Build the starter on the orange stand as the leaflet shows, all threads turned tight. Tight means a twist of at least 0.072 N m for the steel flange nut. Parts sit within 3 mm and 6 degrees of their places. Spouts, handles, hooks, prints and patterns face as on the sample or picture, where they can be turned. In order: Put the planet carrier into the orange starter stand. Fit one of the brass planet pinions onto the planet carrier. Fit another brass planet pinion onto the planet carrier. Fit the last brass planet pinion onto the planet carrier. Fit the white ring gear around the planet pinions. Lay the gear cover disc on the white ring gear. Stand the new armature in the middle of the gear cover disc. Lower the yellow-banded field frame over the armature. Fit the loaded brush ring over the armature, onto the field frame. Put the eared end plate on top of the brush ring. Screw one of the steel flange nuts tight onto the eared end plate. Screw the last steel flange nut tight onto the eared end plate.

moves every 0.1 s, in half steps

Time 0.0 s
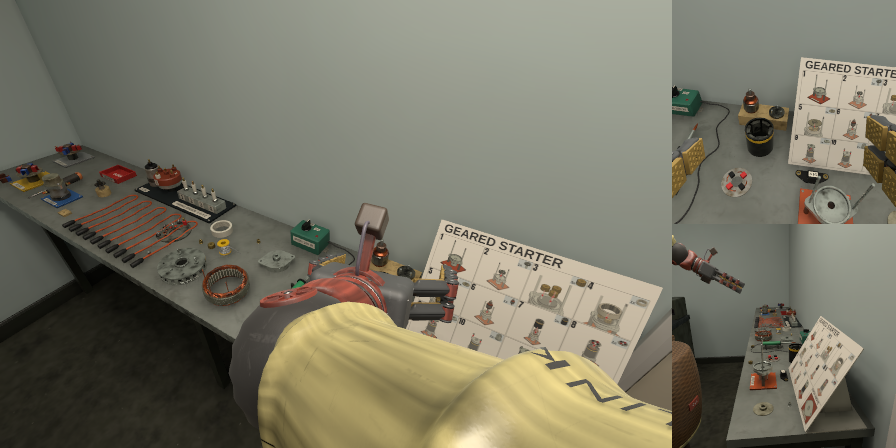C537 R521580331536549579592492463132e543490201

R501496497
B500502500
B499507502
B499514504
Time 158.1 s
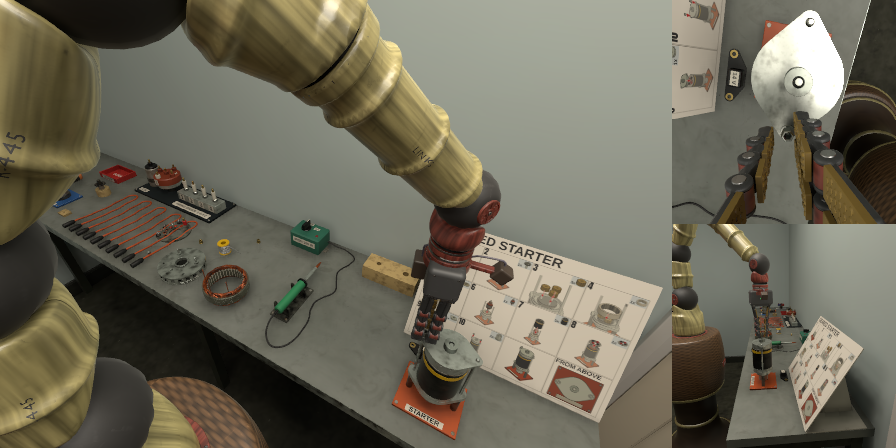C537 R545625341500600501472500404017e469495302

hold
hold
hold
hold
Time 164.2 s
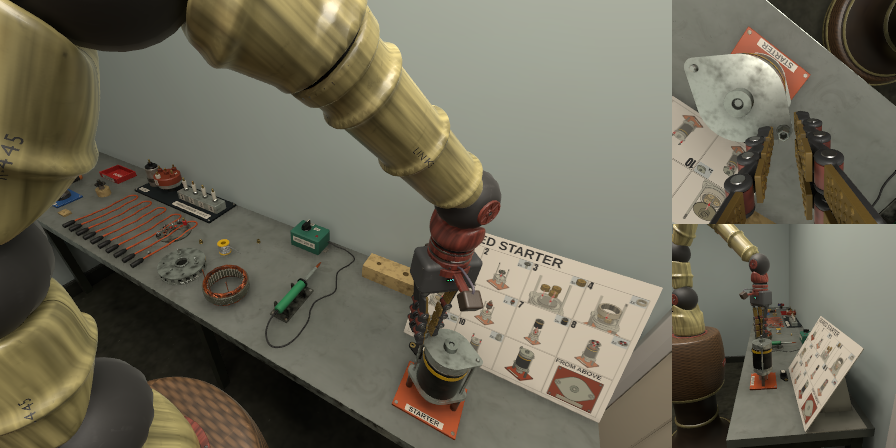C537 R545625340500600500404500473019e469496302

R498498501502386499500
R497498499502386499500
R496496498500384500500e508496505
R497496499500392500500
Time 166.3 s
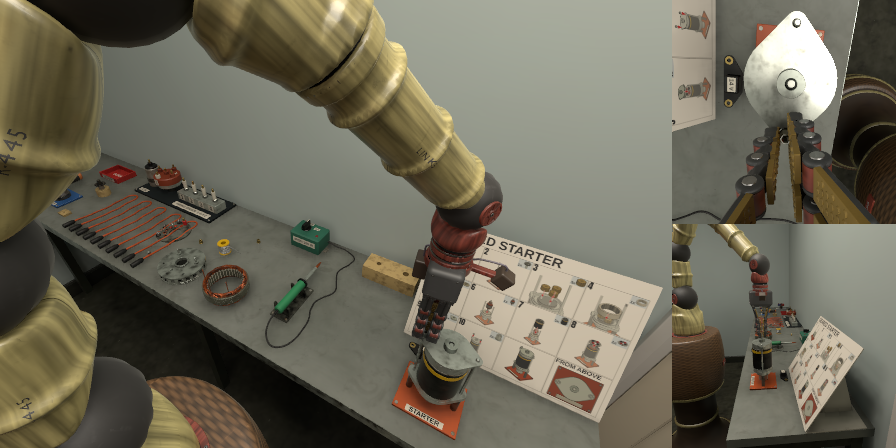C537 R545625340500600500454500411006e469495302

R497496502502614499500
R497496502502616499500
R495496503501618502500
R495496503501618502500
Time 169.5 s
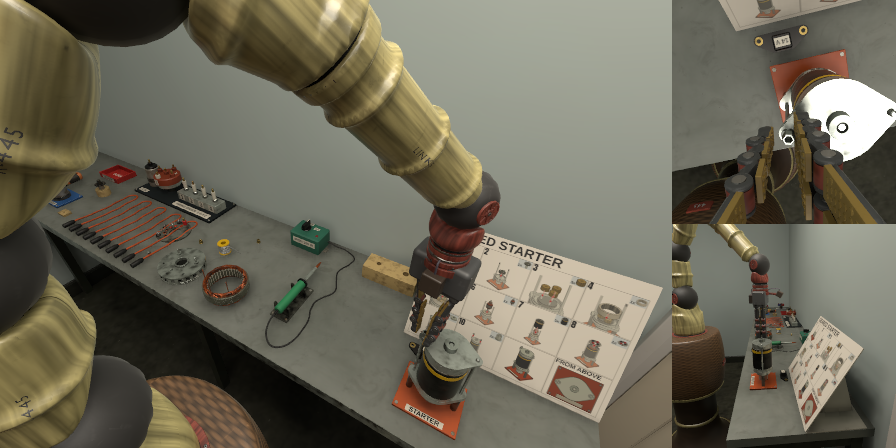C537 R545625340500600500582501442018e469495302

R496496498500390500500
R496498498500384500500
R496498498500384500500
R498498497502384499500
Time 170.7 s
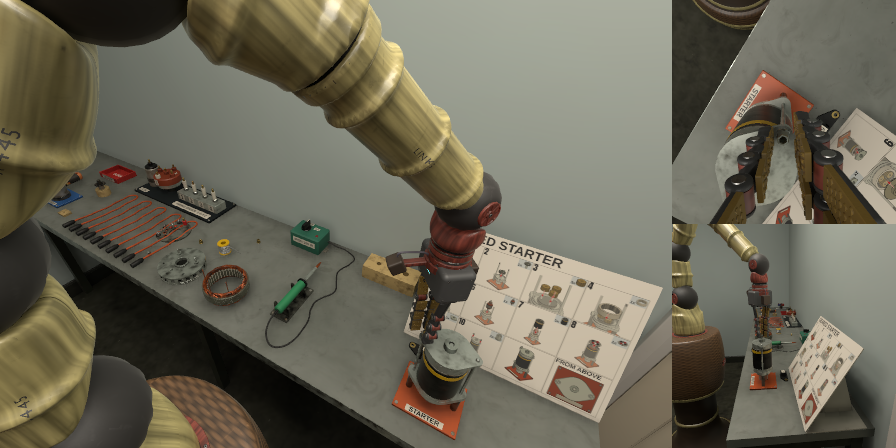C537 R545625340500600500478500597018e469495302

R498498501500386500500
R498496501500386500500
R498496501500384500500
R499496498502384499500
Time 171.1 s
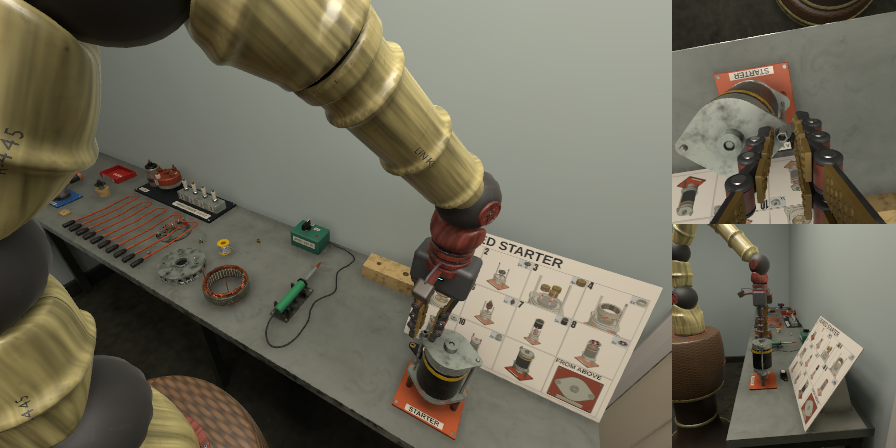C537 R545625340500600500414500551018e469495302

R497498499502384499500
R497496499502384499500
R498496501500384500500
R498496501499386498500
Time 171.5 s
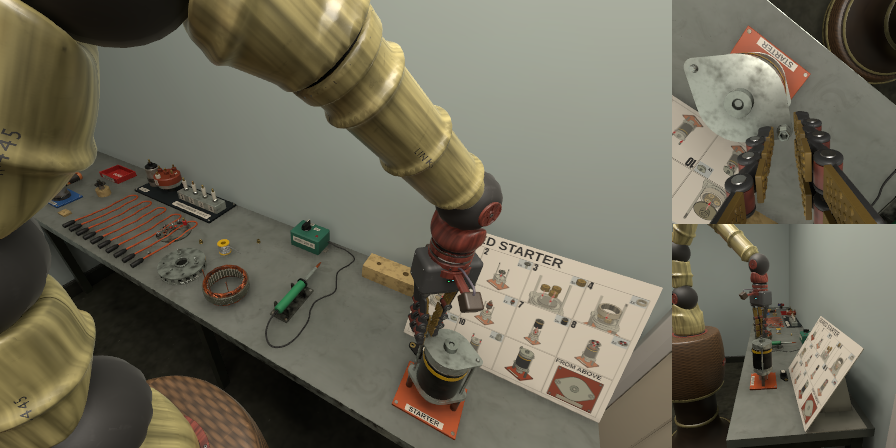C537 R545625340500600501404500474018e469495302

R498498501499386498500
R496498500500384500500
R497496499500384500500
R497496499502392499500
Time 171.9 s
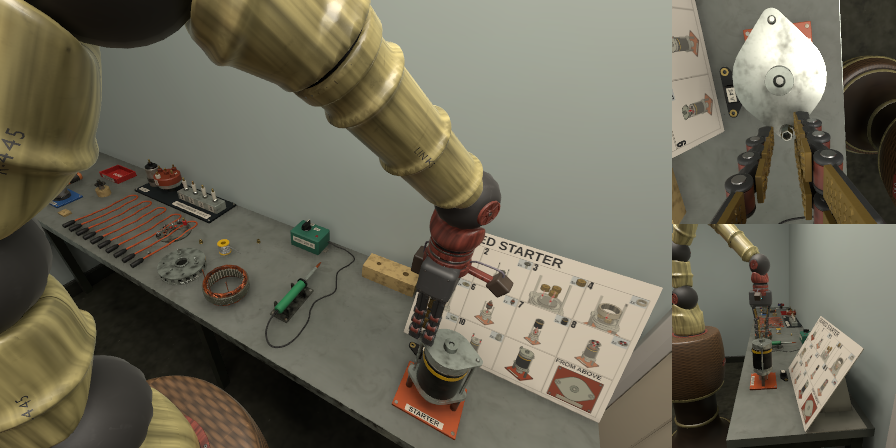C537 R545625341500600500452500412018e469495302

R497496499502430499500
R496498498500470500500
hold
R497496499500500500481
hold
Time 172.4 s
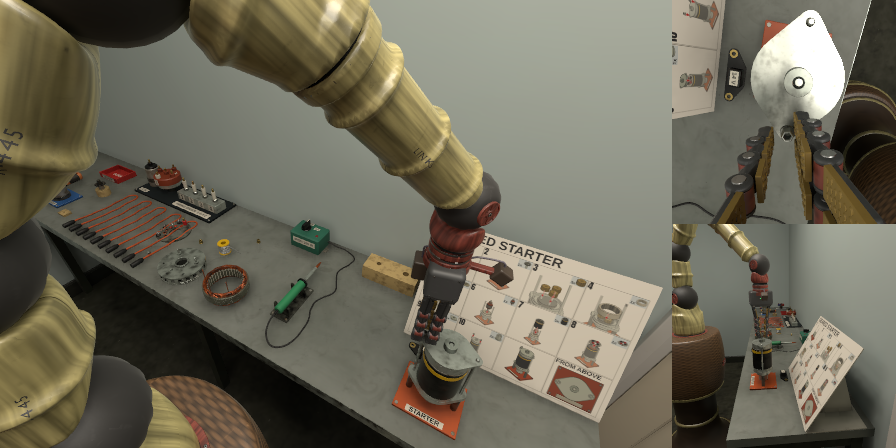C537 R545626340500600501472501404018e469495302

R497496499
hold
hold
hold
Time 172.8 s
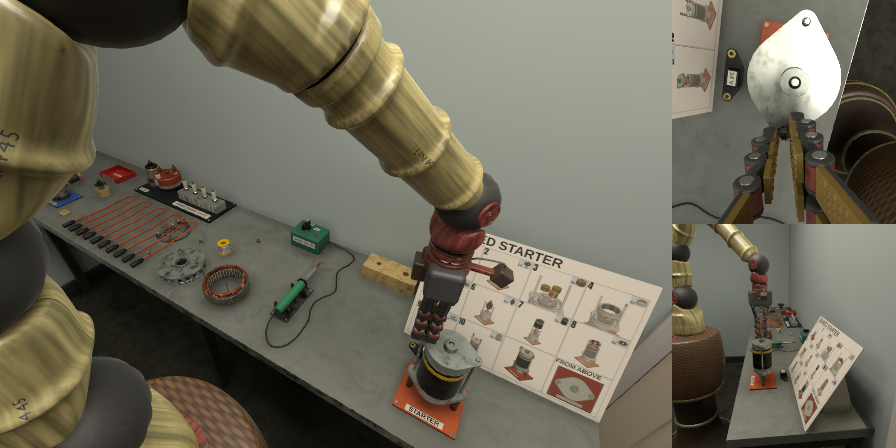C537 R545626340500600500472500404009e469495302

hold
hold
hold
hold
R500496504502546499500
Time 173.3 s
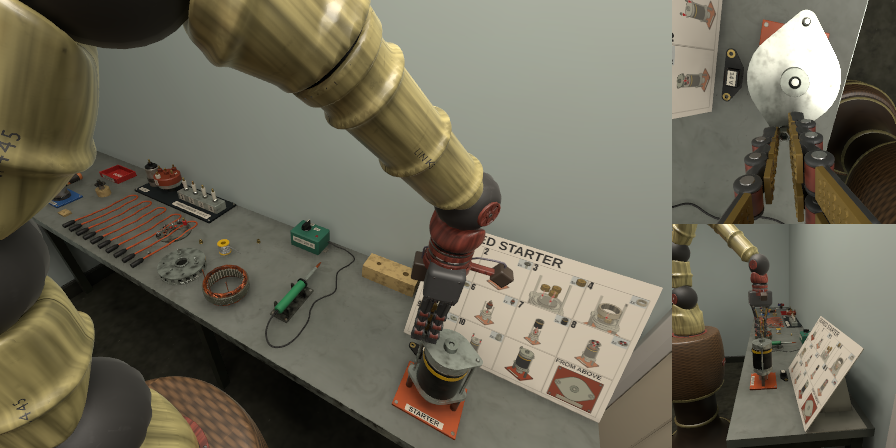C537 R545626340499600500472500404009e469495302

R500496504502590499500
R499496503502614499500
R499496503502616499500
R501496502502618499500
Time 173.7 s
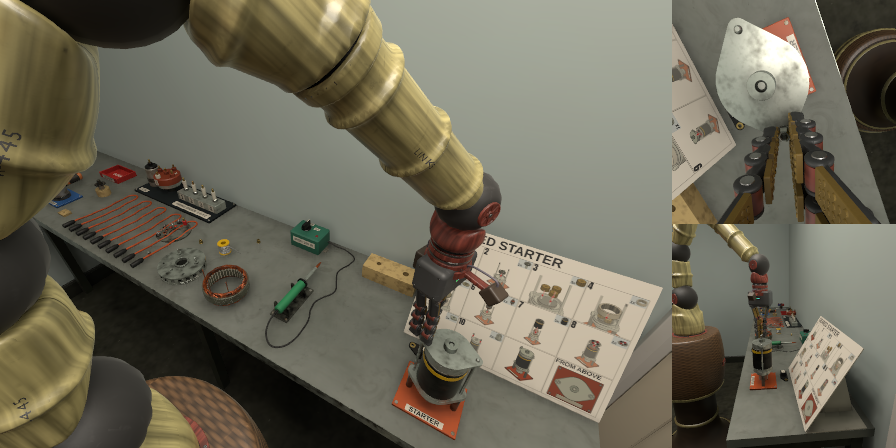C537 R545626340500600500417500443009e469495302

R500496500500618500500
R497496499500616500500
R497496499500616500500
R496496498500616500500
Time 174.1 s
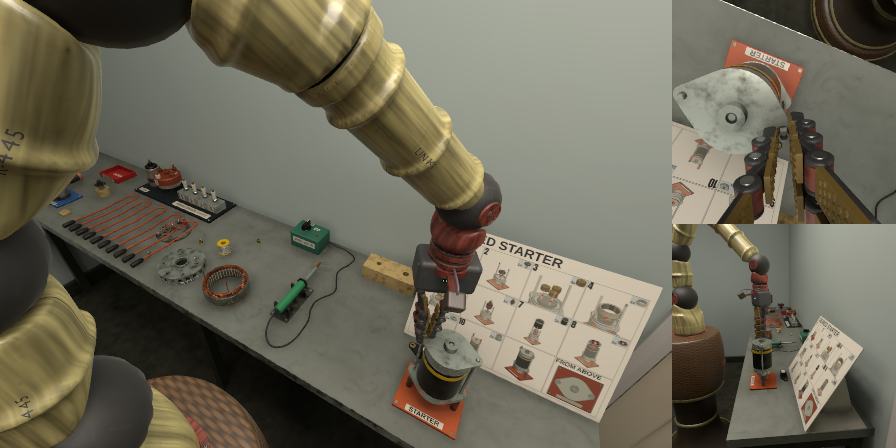C537 R545626340500600500402500521009e469495302

R496496498500616500500
R494496499500616500500
R493496497500616500500
R492496498500616500500
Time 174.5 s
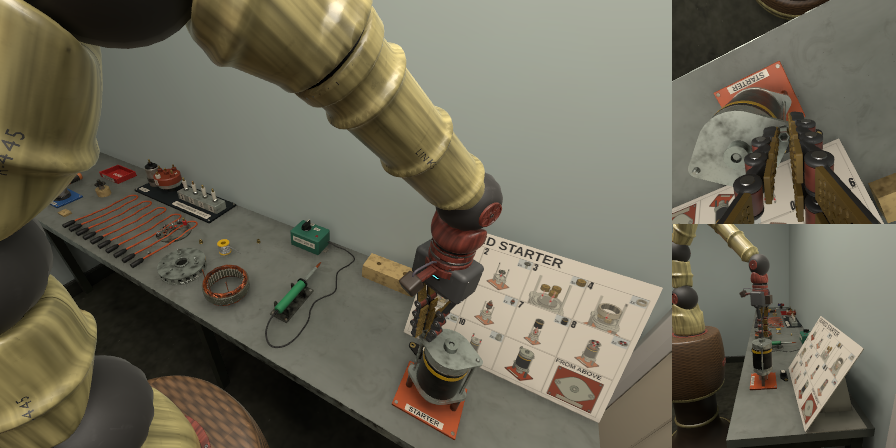C537 R546626340500600500439500579009e469495302

R492496498500616500500
R490496499501616502500
R491496501501614502500
R489496502501614502500
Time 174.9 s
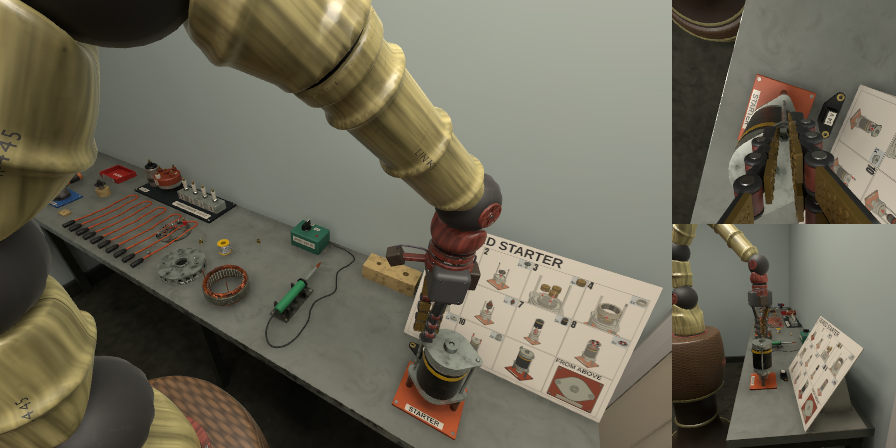C537 R546626339501600500525500597009e469495301

R489496502501616502500
R489496505501616502500
R489496505501616502500
R492496505501616502500
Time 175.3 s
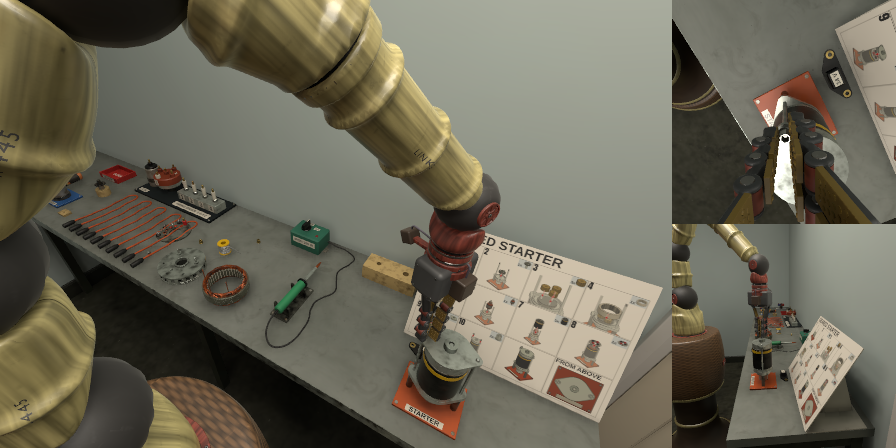C537 R545626340500600500587500549008e469495302

R493496504501616502500
R495496503503614501500
R493496504503614501500
R495496503503616501500
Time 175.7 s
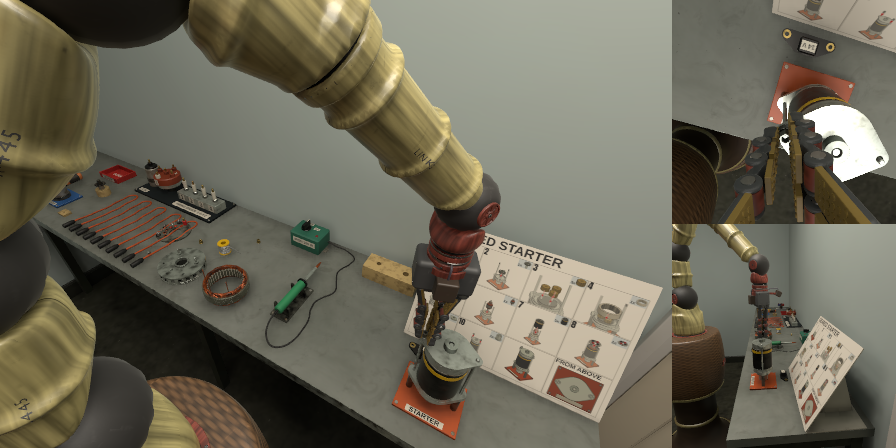C537 R545626340500600500598500481008e469495302

R495496503501610502511
R493496504501572502500
hold
hold
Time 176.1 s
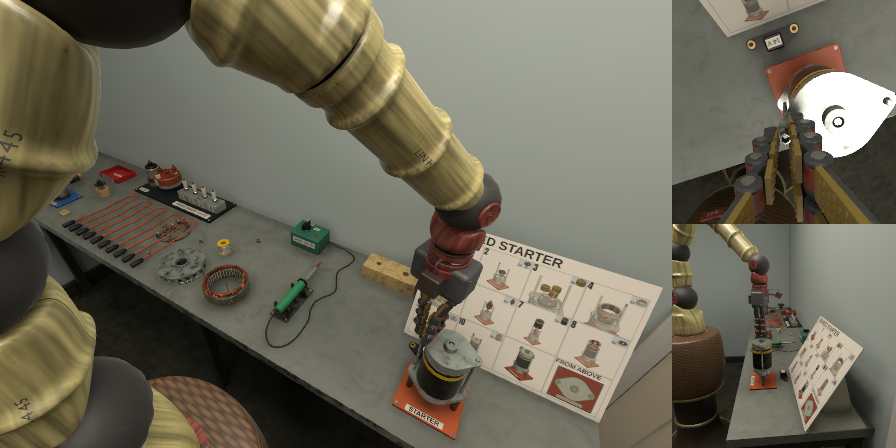C537 R545626340500600500569500427008e469495302

hold
hold
hold
R501498497500500500500
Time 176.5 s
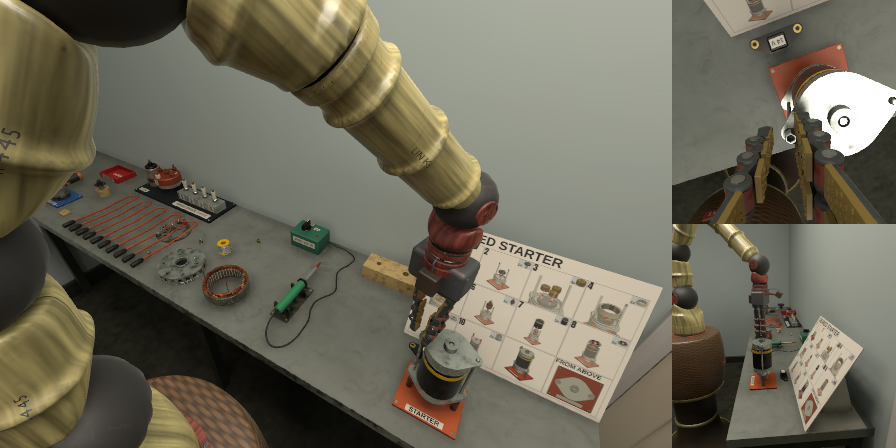C537 R544626341499600501569501428019e469495302

R499498498500492500500
R499496498500456500500
R496496498500414500500
R496496498502390499500
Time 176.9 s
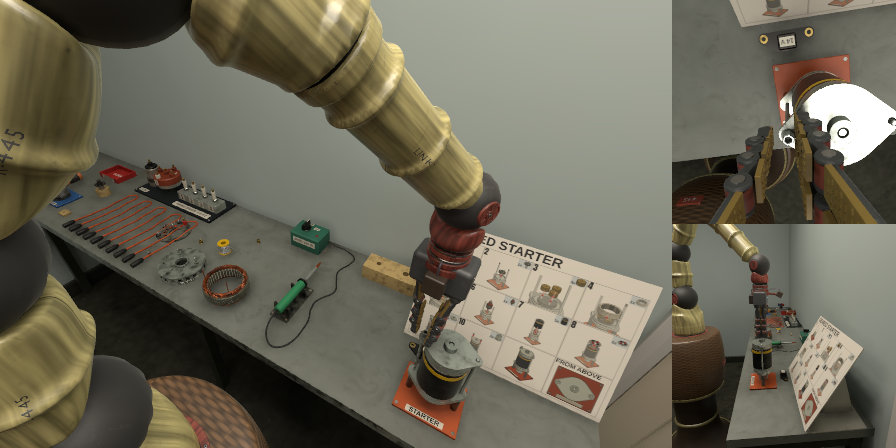C537 R545626340499600500581501442019e469495302

R496496498502384499500
R498496497500384500500
R498496497500384500500
R499498498500384500500
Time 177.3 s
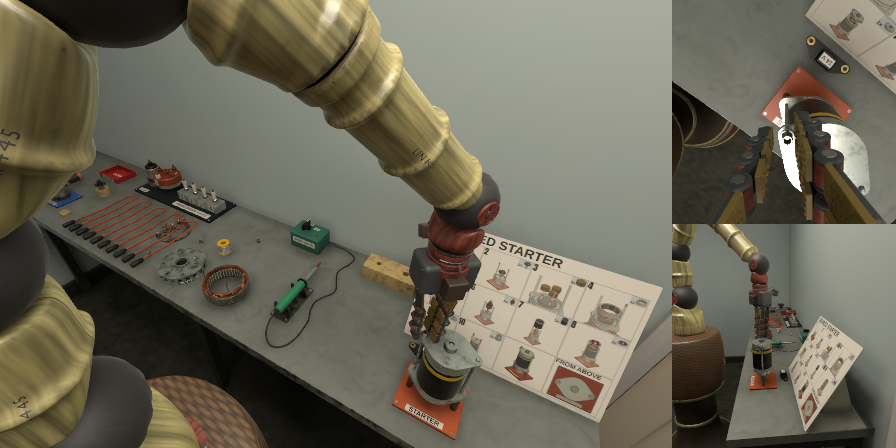C537 R544626340499600500596501528019e469495302

R499498498502386499500
R499496498500386500500
R499496498500384500500
R499496498500384500500
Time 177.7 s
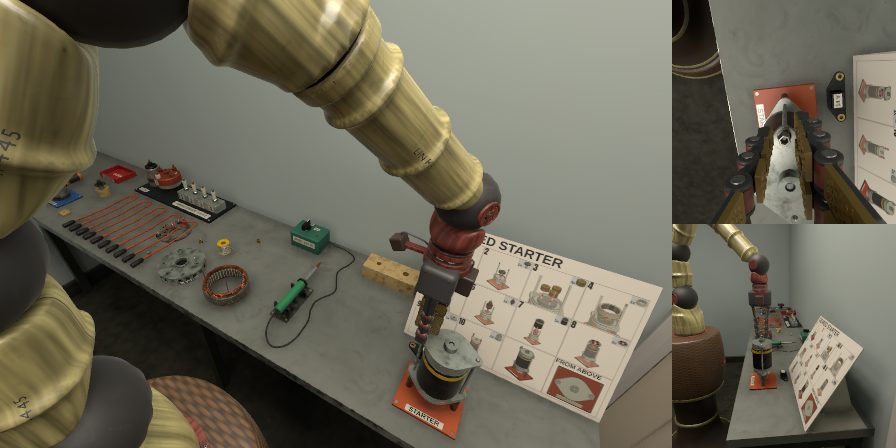C537 R545625340500600500546500589019e469495302

R499498498502384499500
R499496498502384499500
R497496499500384500500
R498496501500386500500
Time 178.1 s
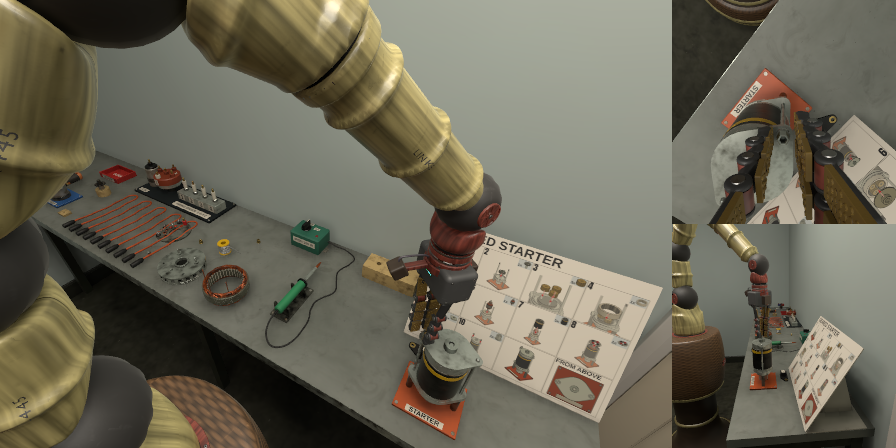C537 R545626340500600501468499595019e469495301

R500498500500386500500
R500498500500384500500
R497496499502384499500
R498496501502384499500
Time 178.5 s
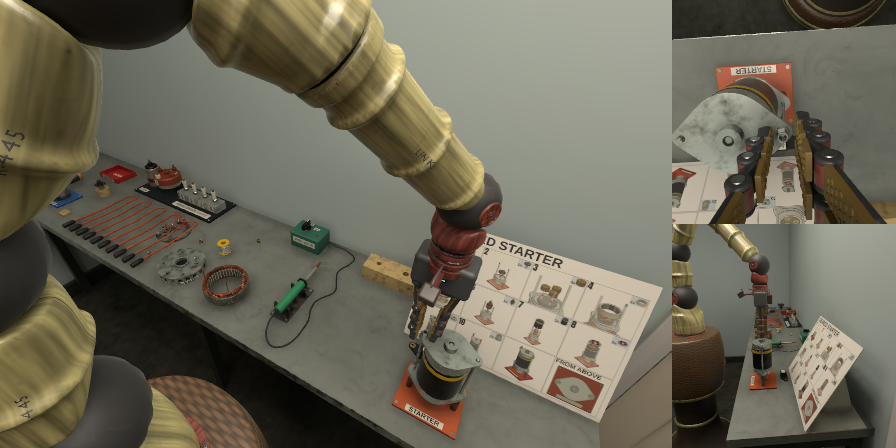C537 R545626340500600501410499543019e469495302

R497496499502384499500
R498498501499384498500
R497498499499386498500
R497496499500386500500
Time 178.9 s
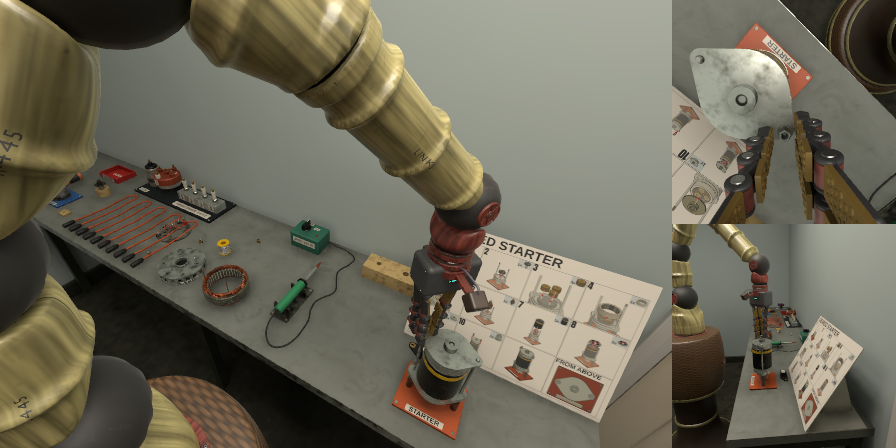C537 R545626340500600500407500464019e469495302

R497496499500384500500
R497496499502384499500
R496498500502392499500
R496496500500430500500
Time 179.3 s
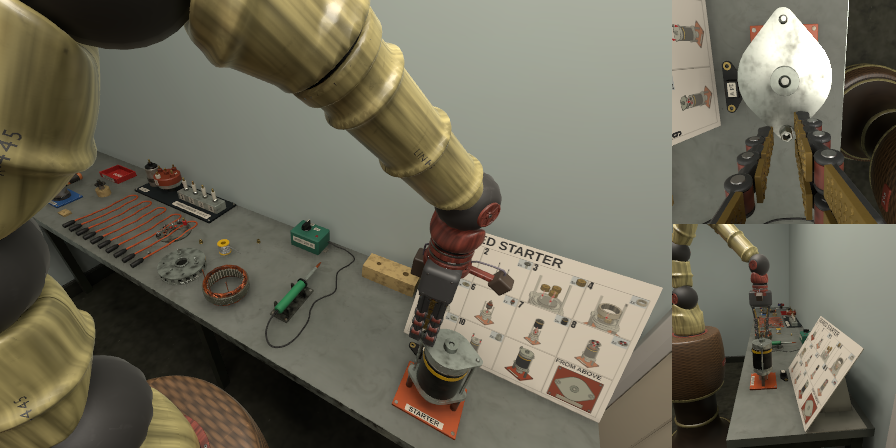C537 R545626340500600501460501409019e469495302

R497496499500470500500
hold
R499496498500500500481
R497496499
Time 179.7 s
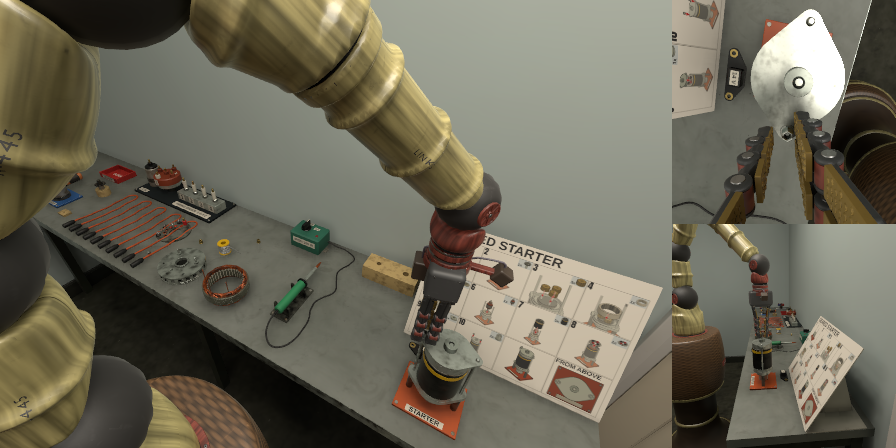C537 R545626340500600501472501404019e469495302

hold
hold
hold
hold
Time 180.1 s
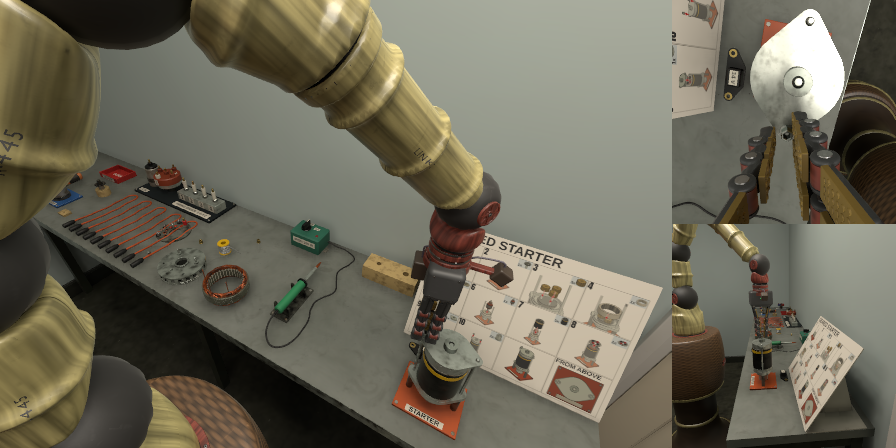C537 R545626340499600500472500404013e469495302

hold
hold
hold
hold
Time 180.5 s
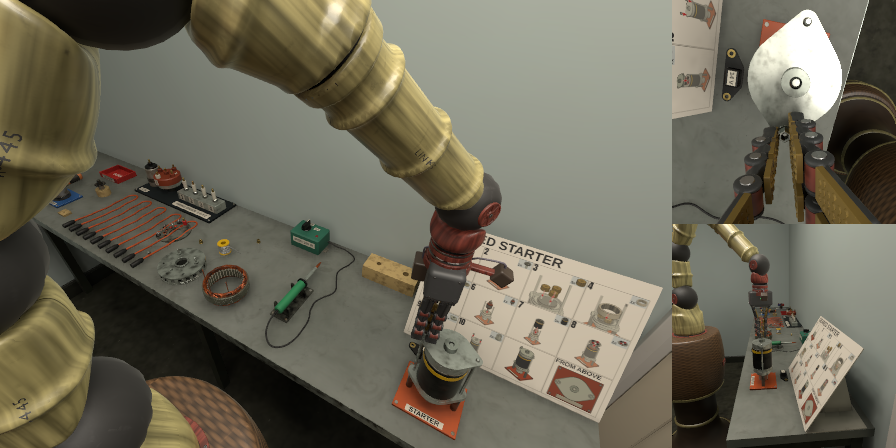C537 R545626340499600500472500404009e469495302

R499496503502544499500
R499496503502588499500
R499496503502612499500
R497496502500614500500
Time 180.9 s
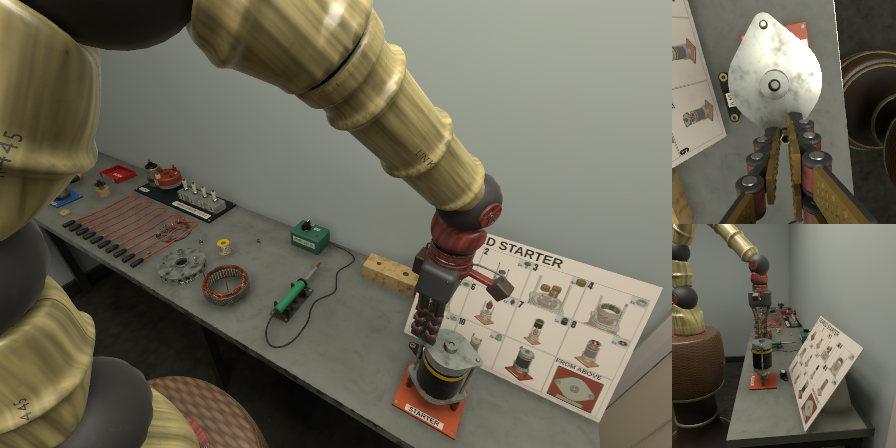C537 R545626340500600501431500427006e469495302

R495496503500616500500
R495496503500616500500
R495496503502614499500
R494496502503614501500
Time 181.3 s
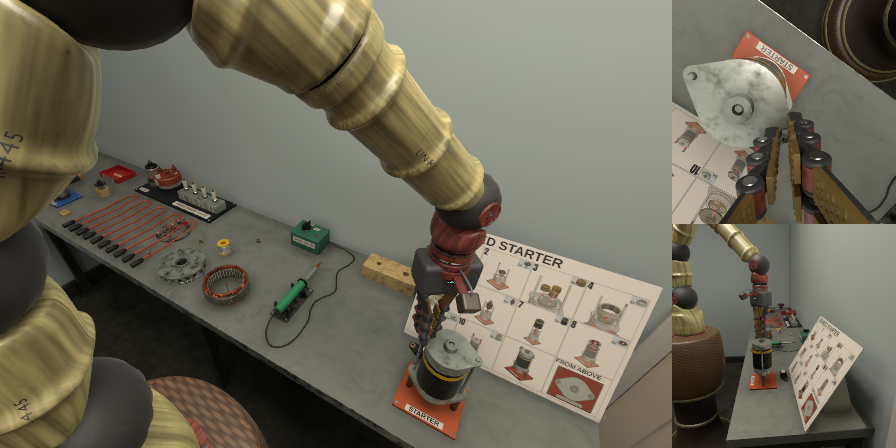C537 R545626340500600500401500488006e469495302

R494496502503614501500
R494496502501614502500
R494496502501614502500
R494496502500616500500
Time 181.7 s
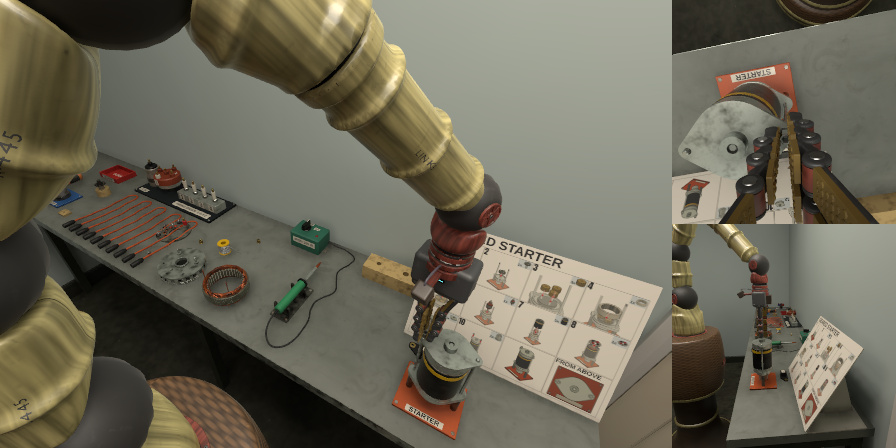C537 R545626339500600500428500569006e469495302

R492496503500616500500
R492496503502614499500
R493496504503614501500
R493496504503614501500
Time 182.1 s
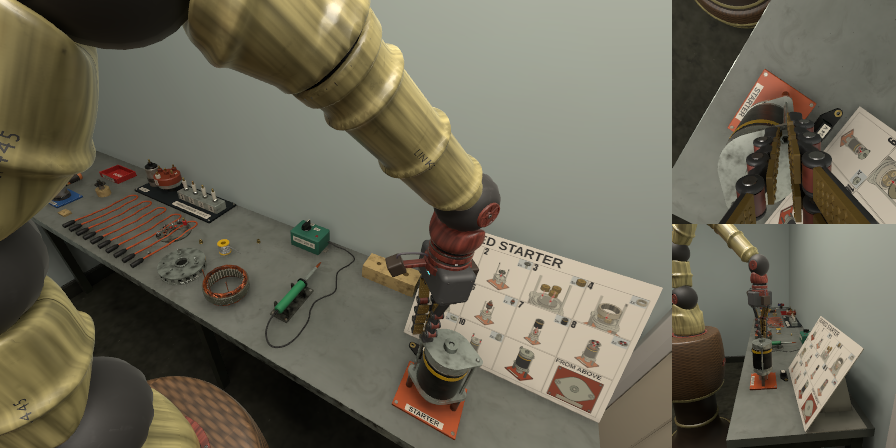C537 R545626339501600500488501599006e469495302

R493496504501616502500
R493496504501612502500
R493496504503592501500
R493496504502570499500
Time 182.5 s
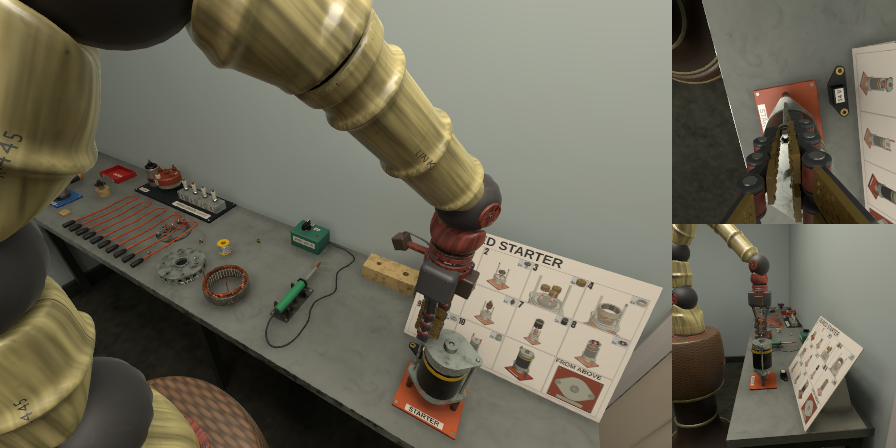C537 R545626339500600500566500575006e469495302

R493496504502560499500
R493496504501558502500
R495496503501556502500
R495496503503556501500
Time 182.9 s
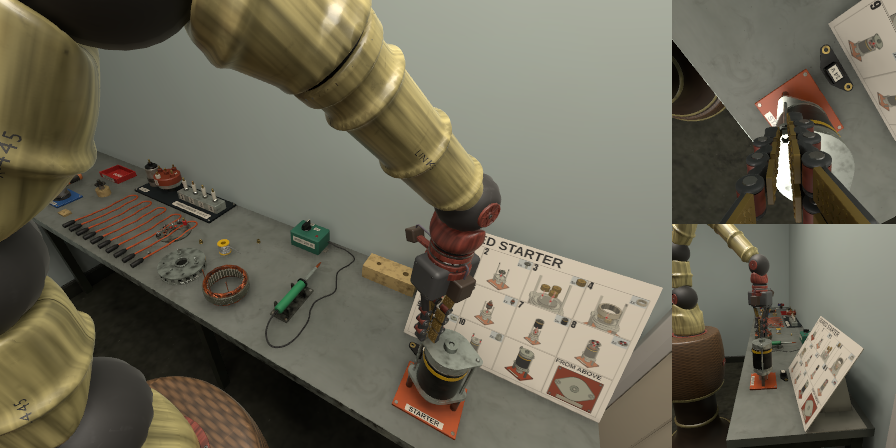C537 R545626340500600500590501544006e469495302

R493496504502556499500
R493496504502556499500
R493496504501556502500
R495496503501556502500
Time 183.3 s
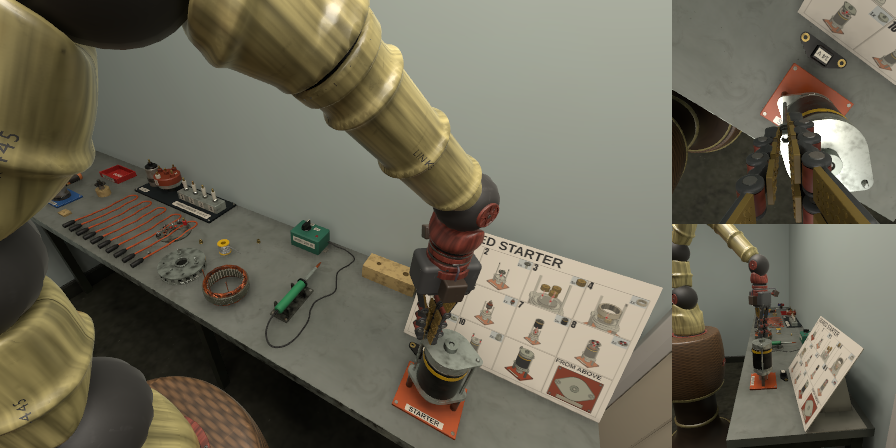C537 R545626340500600500600500507006e469495302

R495496503501556502500
R495496503503556501500
R495496503502556499500
R495496503500552500500
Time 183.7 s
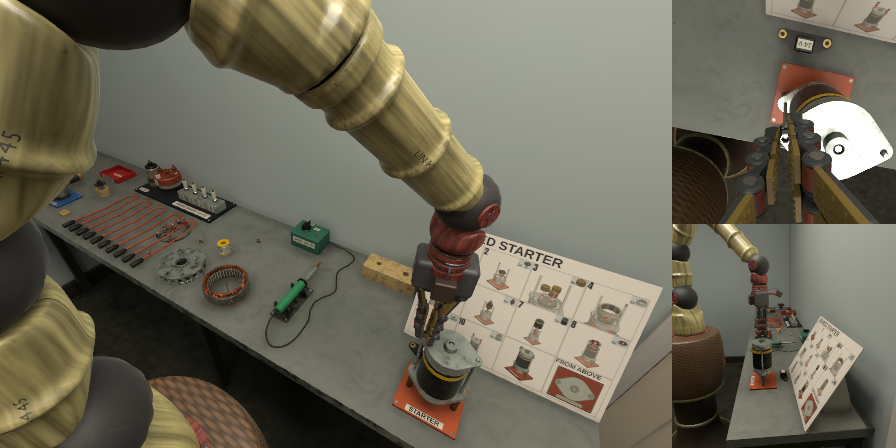C537 R545626340500600500595500469006e469495302

R495496503500536500500
hold
hold
hold
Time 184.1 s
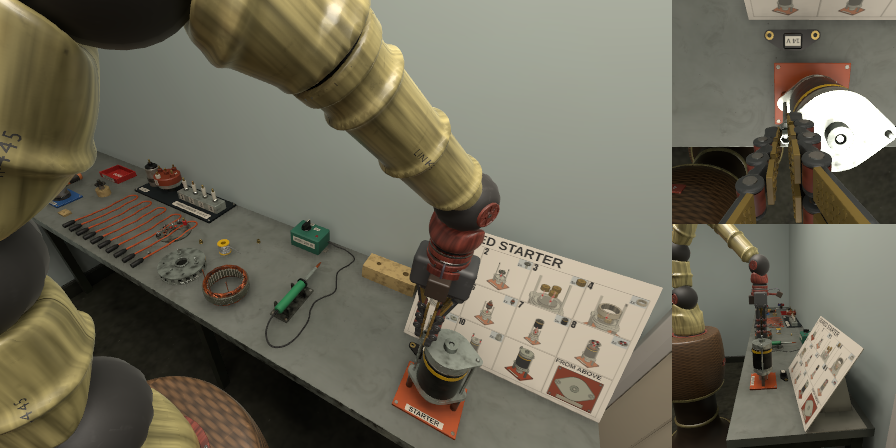C537 R545626340500600500589500454006e469495302

R495496503503518501500
R495496503501538502500
R495496503501548502500
R495496503501546502500
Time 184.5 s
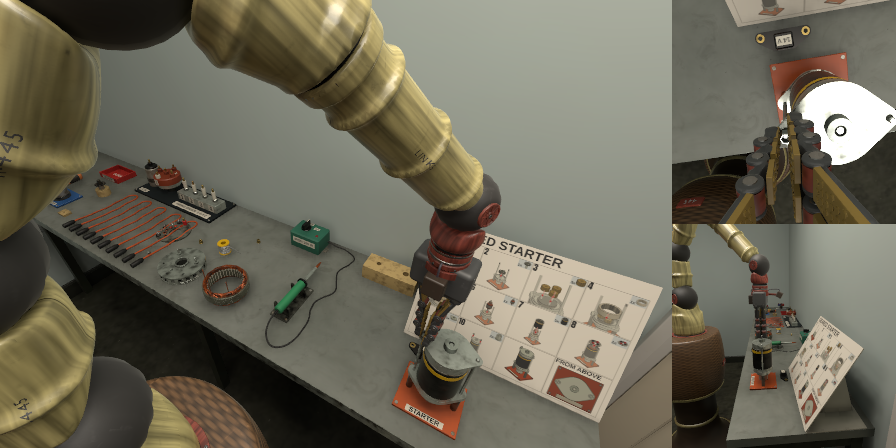C537 R545626340500600500578500437006e469495302

R495496503502530499500
hold
hold
hold
R497496499500500500500
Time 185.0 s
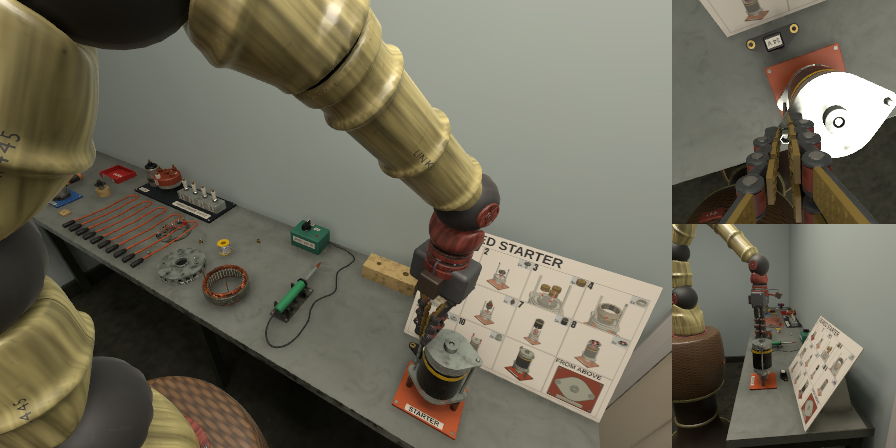C537 R545626340500600500569500428006e469495302

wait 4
R497496499
hold
hold
R497496499500500500513
hold
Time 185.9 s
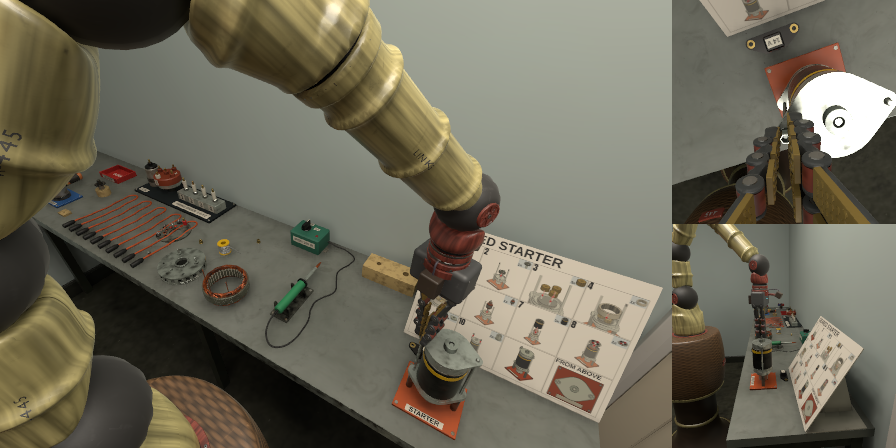C537 R545626340500600500569500428006e469495302

hold
hold
hold
hold
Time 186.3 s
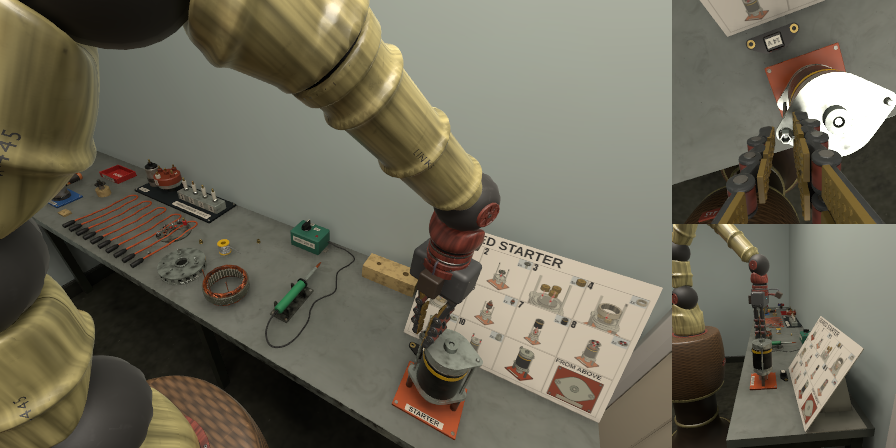C537 R545626340500600500569500428019e469495302

hold
hold
R497498499500492500500
R496496500501458502500
R494496502501424502500
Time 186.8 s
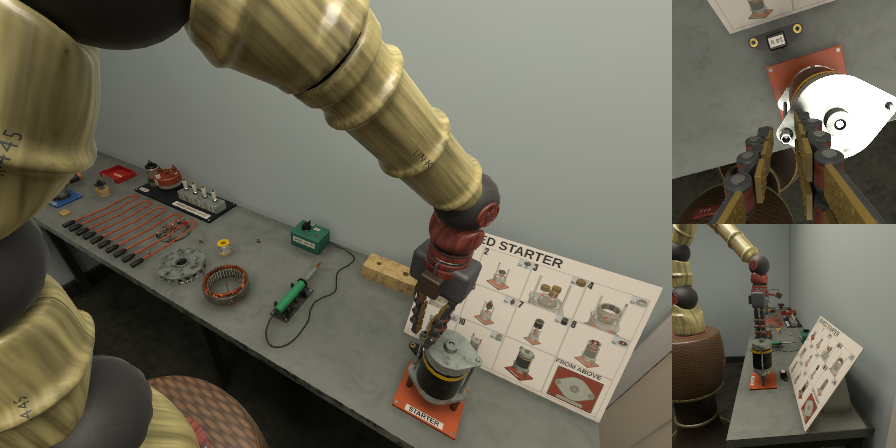C537 R545626340500600500577500436019e469495302

R496496500502404499500
R497496499502400499500
R498496497500400500500
R498496497500400500500
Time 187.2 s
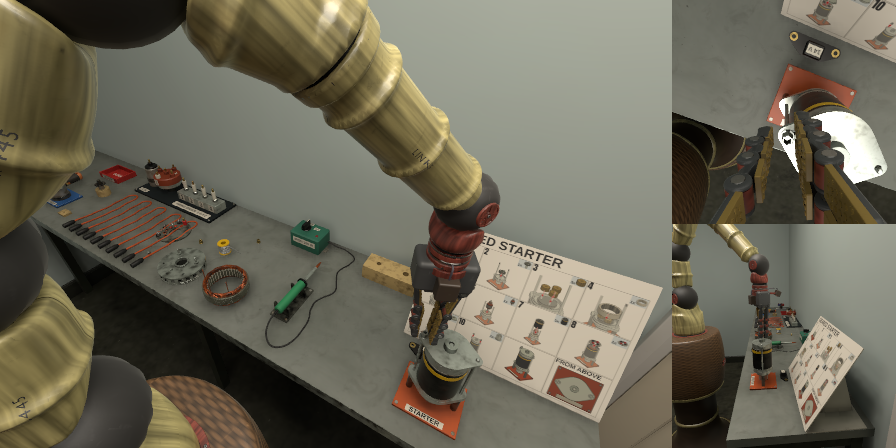C537 R544626340500600501600500498019e469495302

R499498498500400500500
R499498498500400500500
R499498498500400500500
R496496498500400500500
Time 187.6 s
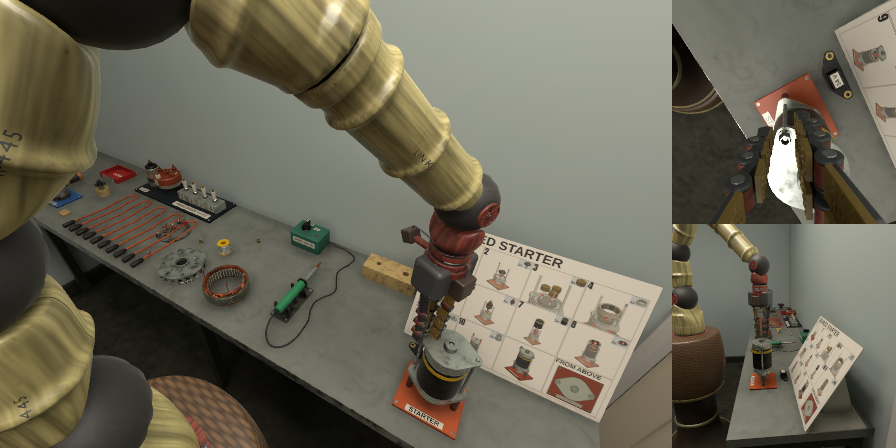C537 R545626340500600500578500563019e469495302

R497496499500400500500
R499496498500410500500
R499496498502444499500
R499496498502478499500
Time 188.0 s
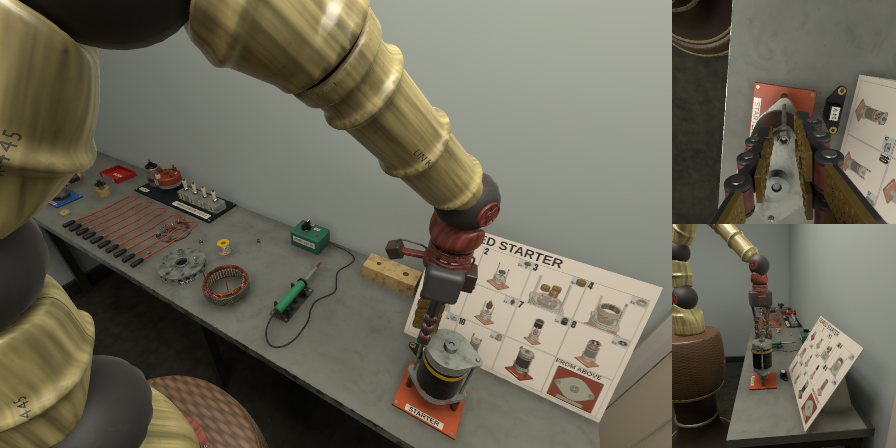C537 R545626340500600500530500595019e469495302

R497496499500496500500
R497498499500500500481
hold
hold
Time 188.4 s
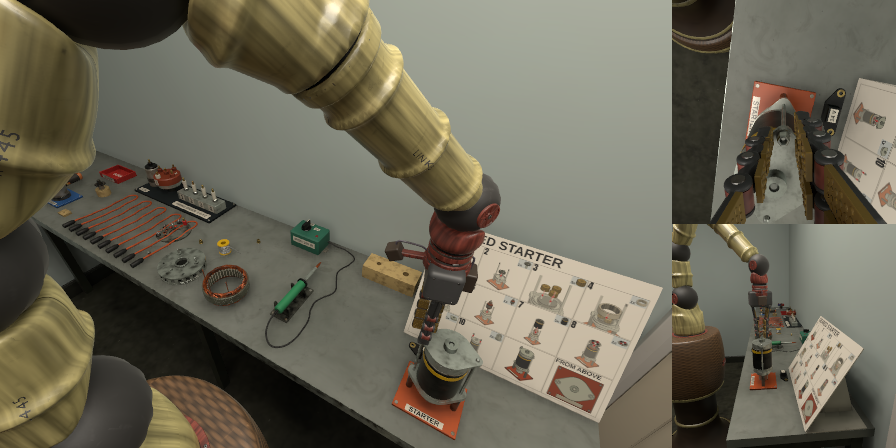C537 R545626340500600501528500596019e469495302

hold
hold
hold
hold
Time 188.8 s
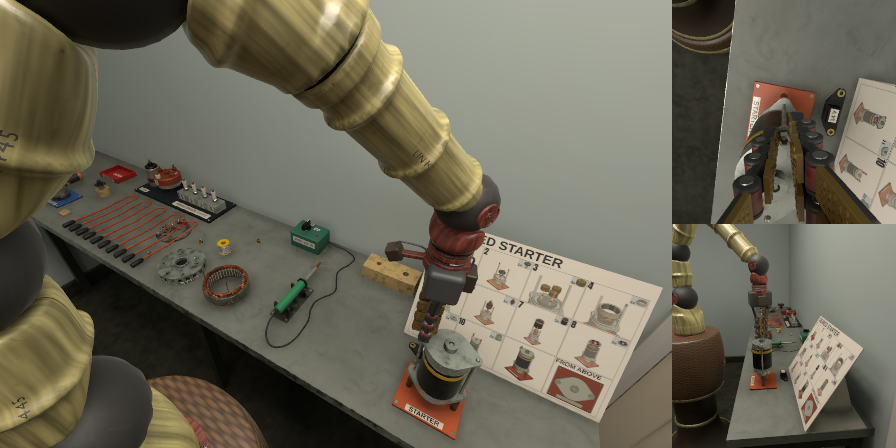C537 R545626340500600501528500596009e469495301

hold
hold
hold
R497496499500522500500
